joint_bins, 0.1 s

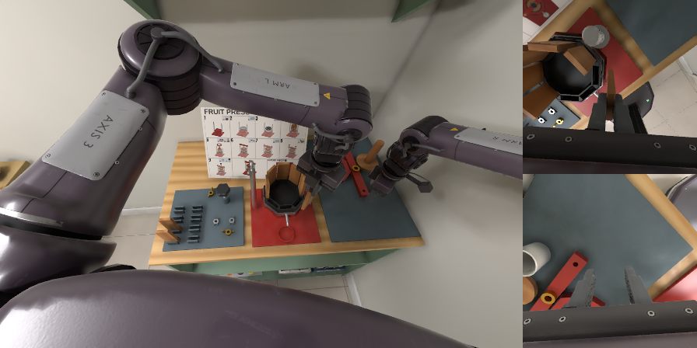R joints 97 42 -125 81 -60 10 69, 539 -302 129, 0 0 -100, -87 49 0, 40. L joints 104 -2 -108 84 -73 15 146, 444 -77 235, 0 1 -100, -51 -86 -1, 9. Torso joints 829. Base. Head 11 54. Camera 129 9 730, 57 12 -82, 19 -98 0

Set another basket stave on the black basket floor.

128 128 128 128 128 128 128 92 129 130 127 128 128 129 126 0 128 128 128 128 128 128
